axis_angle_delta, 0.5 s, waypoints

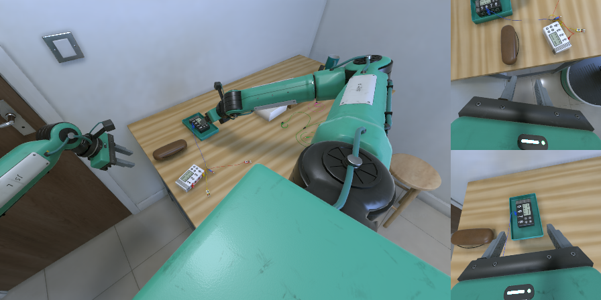R 568 -524 122, 68 -12 -72, -17 -99 0, 90. L 623 -157 136, -8 -52 -85, -86 47 -20, 40. Camera 105 -63 641, 42 -51 -75, -77 -64 0

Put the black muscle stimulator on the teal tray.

right position: -0.1 0.0 0.2
left position: 0.0 0.0 -0.1
